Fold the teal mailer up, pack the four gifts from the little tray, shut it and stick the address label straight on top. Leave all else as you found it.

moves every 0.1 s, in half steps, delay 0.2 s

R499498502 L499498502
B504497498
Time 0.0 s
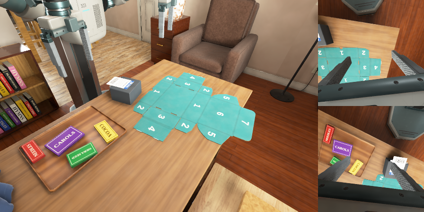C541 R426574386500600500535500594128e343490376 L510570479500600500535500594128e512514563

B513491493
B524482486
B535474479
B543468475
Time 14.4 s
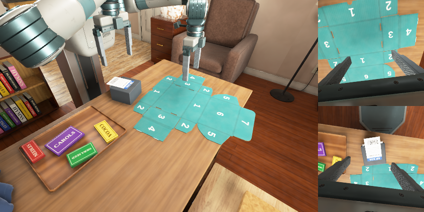C541 R457578414500600500561500579128e433529335 L540597421506600497549500587128e541527508

hold
hold
R530528530500500500468 L499522502500498500462
R561556557500500500460 L499542502
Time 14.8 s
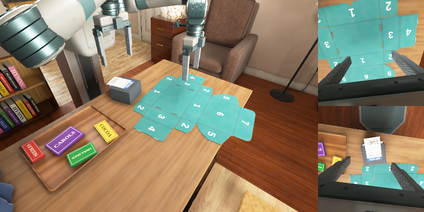C541 R457578414500600500561500579128e433529335 L539597421506600497549500587128e541527508

R587580578500500500460 L500544502
R597588586500500500460
R597590588500500500460
R595590588500500498460
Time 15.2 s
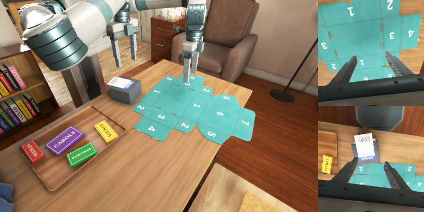C541 R469589424499600500561500579053e448536344 L540603421506600497548500588090e542530508

R595588588500500498460 L497498503
R590584583499500496486
R566560560
R535534533 L498498500
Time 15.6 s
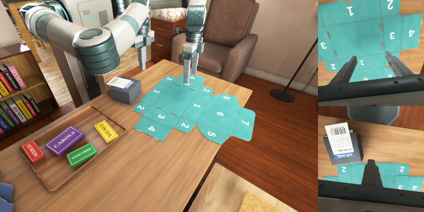C541 R485604438499600500561501579000e463546358 L540603421506600497548500588090e542530508

hold
hold
hold
hold
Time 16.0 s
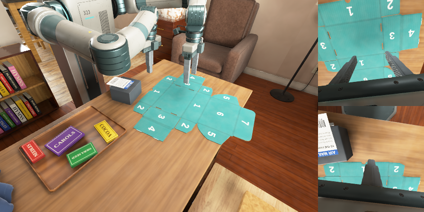C541 R489609442500600499561501579000e466549362 L540603421506600497548500588090e542530508

hold
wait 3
R503506497 L494538501
R509514496 L490580502
R513520495 L489614505
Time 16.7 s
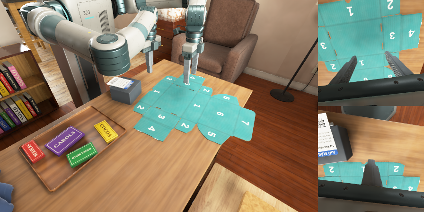C541 R490609442500600500561500579000e466549362 L539606421506600497548500588090e542531508

R515522494 L489620505
R513522495 L491602504e501558494
R511522495 L492580502500500498500
R511522495500500500500 L496560501
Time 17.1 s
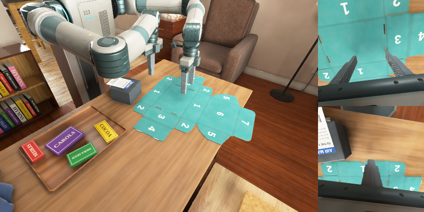C541 R492612441500600500561500579000e465552362 L538623421506600497548500588090e543542507

R513522493 L498548500
R515522492 L499532502
R515524492 L502532501
R517526492 L516532496
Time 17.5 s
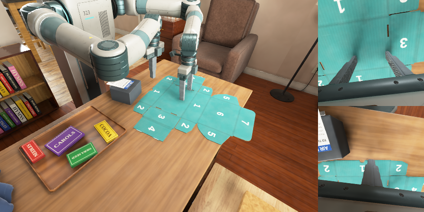C541 R494617440500600500561500579000e465555362 L538629421507600496548500588090e542545507

R517526494 L532532488
R517524494 L549532482
R517524494 L561532479
R517524492 L565532478
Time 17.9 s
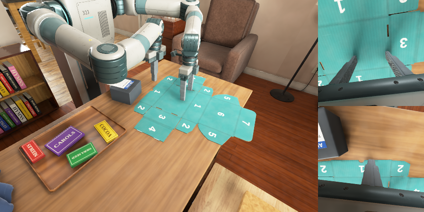C541 R496620439500600499561500579000e464557362 L540629420504600497548500588090e542546505

R515522494 L563532481
R511516495
L524532496
hold
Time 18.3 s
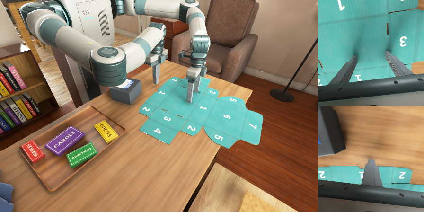C541 R498624438500600500561500579000e464560362 L548629417504600498548500588090e541548501

hold
hold
hold
hold
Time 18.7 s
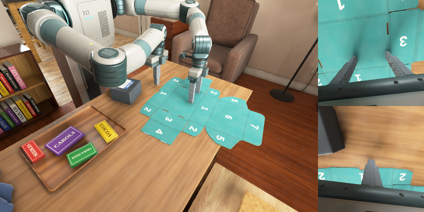C541 R499624438500600500561500579000e464560362 L548629416505600497548500588090e541548502

R504500499
hold
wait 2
R506516499500502500500 L509532502499502496500
R507532496500504500500 L509534502499504496500
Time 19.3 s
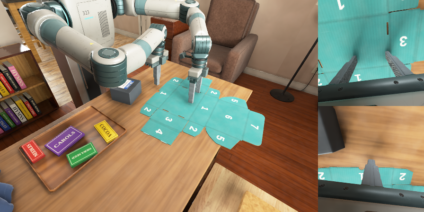C541 R499624438500600500561500579000e464560362 L548629416505600497548500588090e541548502

R511536495
R511528493
R515516492 L505534505
R517508492 L502534508
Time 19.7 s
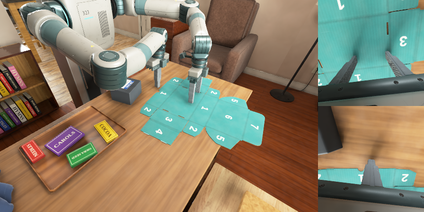C541 R500629438500600500563500578000e464563362 L548629416505600497548500588090e541548502

R515502492 L500534508
R513502493501502498500 L498534509
R511500495514502490500 Le500510502
R511496495529502483500
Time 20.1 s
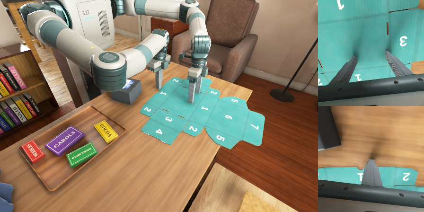C541 R502630437500600501563500578000e463563362 L548629416506600496548500588090e541548502

R511492493541500476500
R513492493543496471500
R512494491525470467500
R512496489499448463500 L500534508
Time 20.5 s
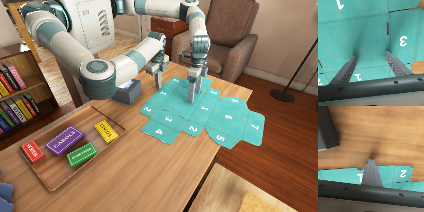C541 R502629437509598520561478576000e452569351 L548629416507600496548500588090e541546502

R515492486476456460500 L502534508
R521484485465480459500 L503534505
R528472479464508459500 L505534505
R532458470465522459500e531472517
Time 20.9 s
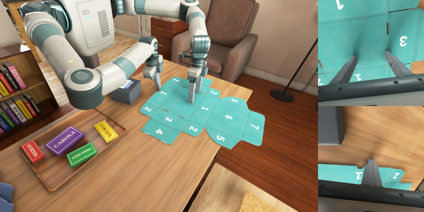C541 R503628435526595517537474589000e448569348 L549629416506600496549500587090e541546502

R534450455474528459500e518470508 L501534504
R537446438482528461500
R536446417492526467500
R533448404500522473500
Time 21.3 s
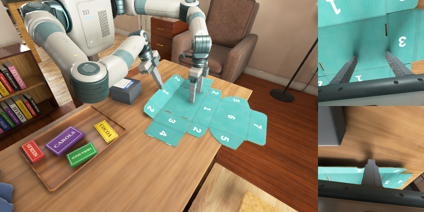C541 R507621429547588499544477587000e451565349 L549629416506600496549500587090e541547502

R538456392507514480500 L499534504
R545472386511508485500e398486426
R551492387517502492500e395490432
R558512398520498497500
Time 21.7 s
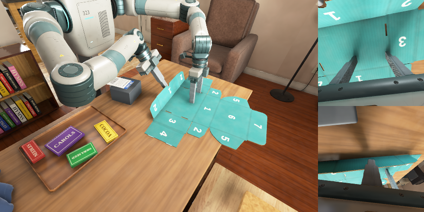C541 R512615414555583498548470583000e439563339 L549629416506600496549500587090e541547502

R555534413521496503500
R552548432520494506500
R540552453514496505500
R529550468507498504500
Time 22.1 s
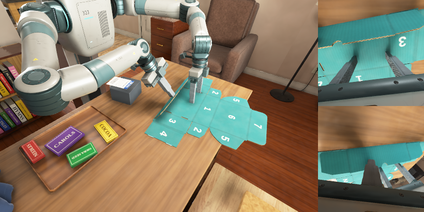C541 R521619400554583509546461580000e426563332 L549629416506600496549500587090e541547502

R519548475503500505500
R515546478
R512542481499502506500
R510540481
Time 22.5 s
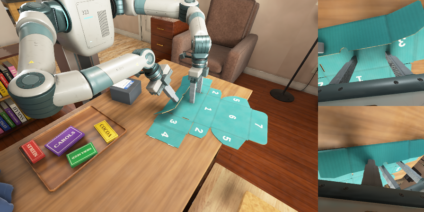C541 R523622398554583516544457579000e424565332 L550629416507600496549500587090e541547502

hold
hold
hold
hold
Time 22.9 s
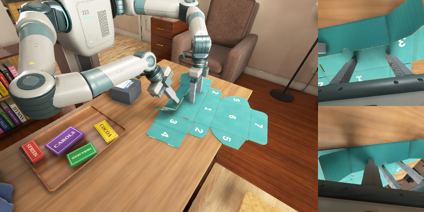C541 R524623398553583516544457579000e425566332 L550629416507600496549500587090e541547502

R488492493494502508500
R474462502490502511500e516458500
R450432516486500518500e530432503
R432410526484496527500e536412504
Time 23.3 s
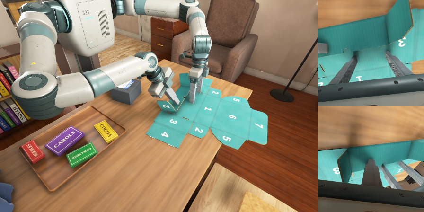C541 R522621398550586514546461580000e426564332 L550629416506600497549500587090e541547502

R424402491480494538500e527398502
R429408443480492546500
R464442391483494547500
R502480362487494542500
